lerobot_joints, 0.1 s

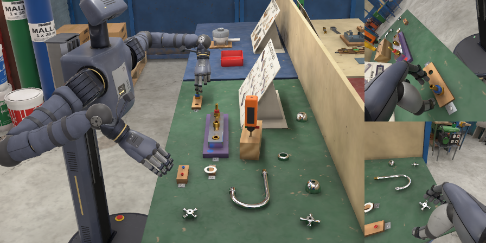R joints 127 113 -109 125 85 -65 48, 410 -425 173, 20 46 -86, 92 -40 0, 70, tips 15 4 125, 21 89 125, 4 89 125, -13 89 121, -27 90 109. L joints 117 105 -117 111 119 -82 -77, 321 422 66, 0 0 -100, -14 99 0, 40, tips 15 -19 124, 23 -74 125, 6 -75 125, -10 -40 66, -21 -39 60. Torso joints 657. Base. Camera 824 -1475 838, -27 86 -43, 96 28 -6
{"right_j1.pos": 127.2, "right_j2.pos": 113.3, "right_j3.pos": -108.7, "right_j4.pos": 125.4, "right_j5.pos": 84.7, "right_j6.pos": -64.7, "right_j7.pos": 47.9, "right_grip.pos": 73, "right_thumb_x.pos": 15.1, "right_thumb_y.pos": 4.2, "right_thumb_z.pos": 124.6, "right_index_x.pos": 20.9, "right_index_y.pos": 89.2, "right_index_z.pos": 125.4, "right_middle_x.pos": 3.7, "right_middle_y.pos": 89.3, "right_middle_z.pos": 125.4, "right_ring_x.pos": -12.8, "right_ring_y.pos": 89.5, "right_ring_z.pos": 121.4, "right_little_x.pos": -27.5, "right_little_y.pos": 89.7, "right_little_z.pos": 109.0, "left_j1.pos": 116.6, "left_j2.pos": 105.4, "left_j3.pos": -117.3, "left_j4.pos": 111.2, "left_j5.pos": 119.0, "left_j6.pos": -81.7, "left_j7.pos": -77.3, "left_grip.pos": 41, "left_thumb_x.pos": 15.4, "left_thumb_y.pos": -19.5, "left_thumb_z.pos": 124.3, "left_index_x.pos": 23.5, "left_index_y.pos": -73.8, "left_index_z.pos": 125.0, "left_middle_x.pos": 5.9, "left_middle_y.pos": -74.5, "left_middle_z.pos": 125.2, "left_ring_x.pos": -9.6, "left_ring_y.pos": -40.4, "left_ring_z.pos": 66.1, "left_little_x.pos": -21.2, "left_little_y.pos": -38.8, "left_little_z.pos": 59.5, "t1.pos": 656.7, "forward.pos": 0.0, "left.pos": 0.0, "turn_left.pos": 0.0}

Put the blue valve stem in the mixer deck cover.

{"right_j1.pos": 127.2, "right_j2.pos": 113.3, "right_j3.pos": -108.7, "right_j4.pos": 125.4, "right_j5.pos": 84.6, "right_j6.pos": -64.7, "right_j7.pos": 47.9, "right_grip.pos": 73, "right_thumb_x.pos": 15.1, "right_thumb_y.pos": 4.5, "right_thumb_z.pos": 124.6, "right_index_x.pos": 20.8, "right_index_y.pos": 88.8, "right_index_z.pos": 125.4, "right_middle_x.pos": 3.7, "right_middle_y.pos": 88.8, "right_middle_z.pos": 125.4, "right_ring_x.pos": -12.8, "right_ring_y.pos": 89.5, "right_ring_z.pos": 121.3, "right_little_x.pos": -27.4, "right_little_y.pos": 90.9, "right_little_z.pos": 108.8, "left_j1.pos": 114.6, "left_j2.pos": 108.0, "left_j3.pos": -119.0, "left_j4.pos": 113.1, "left_j5.pos": 116.9, "left_j6.pos": -77.5, "left_j7.pos": -76.8, "left_grip.pos": 42, "left_thumb_x.pos": 15.4, "left_thumb_y.pos": -19.3, "left_thumb_z.pos": 124.3, "left_index_x.pos": 23.5, "left_index_y.pos": -73.9, "left_index_z.pos": 125.0, "left_middle_x.pos": 5.9, "left_middle_y.pos": -74.6, "left_middle_z.pos": 125.1, "left_ring_x.pos": -9.7, "left_ring_y.pos": -40.4, "left_ring_z.pos": 66.3, "left_little_x.pos": -20.9, "left_little_y.pos": -38.6, "left_little_z.pos": 58.9, "t1.pos": 656.8, "forward.pos": -0.2, "left.pos": 0.0, "turn_left.pos": 0.0}
